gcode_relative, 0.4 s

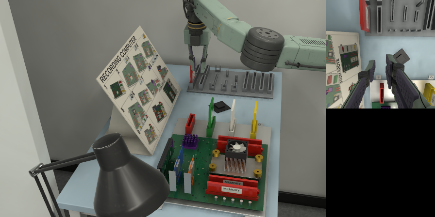R 755 -117 151, -1 -4 -100, -100 0 1, 22. Base. Camera 512 1165 809, 24 -81 -54, -97 -25 -5

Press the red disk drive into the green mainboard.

G91 G1 X31.6 Y-78.0 Z-5.6 A1.6 B-0.1 C0.0 S22.1
